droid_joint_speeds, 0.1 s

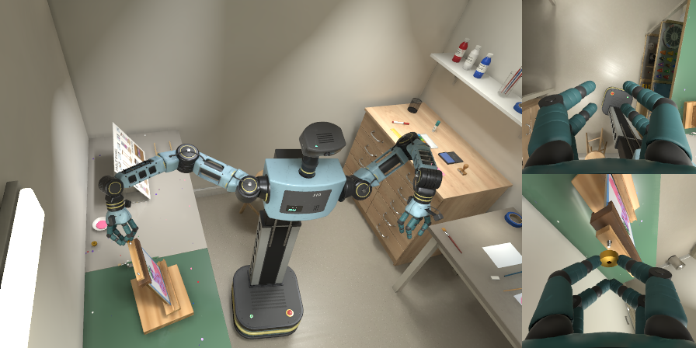R joints 67 124 -72 70 127 -83 -128, 211 -708 444, 43 12 -89, 21 95 23, 18, tips 18 -17 130, 19 17 131, -19 6 127, -19 -4 126. L joints 32 131 4 119 -46 87 -51, 339 336 612, 31 0 -95, 26 -96 9, 36, tips 19 26 131, 19 -26 131, -19 -26 131, -19 26 131. Torso joints 852. Base. Camera 998 -429 1589, -69 18 -70, 13 98 12

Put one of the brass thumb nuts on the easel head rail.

[0.07, -0.12, -0.18, -0.14, 0.10, -0.06, -0.06, 0.97, 0.000, 0.000, 0.000, 0.000, 0.000, 0.000, 0.000, 0.000, 0.000, 0.000, 0.000, 0.000, 0.00, 0.00, 0.00, 0.00, 0.00, 0.00, 0.00, 0.68, 0.000, 0.000, 0.000, 0.000, 0.000, 0.000, 0.000, 0.000, 0.000, 0.000, 0.000, 0.000, 0.000, 0.000, 0.000, 0.00]
